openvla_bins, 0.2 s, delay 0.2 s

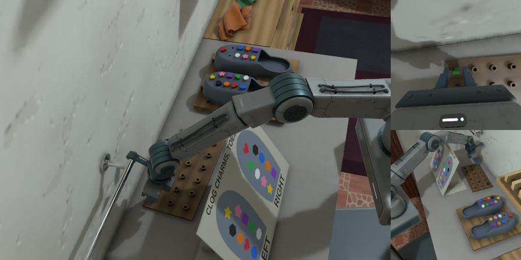R -124 190 1452, -19 54 82, 35 -74 57, 32. Base. Camera 1272, -8 -63 -77

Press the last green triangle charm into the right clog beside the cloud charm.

128 128 128 128 128 128 74 128 128 128
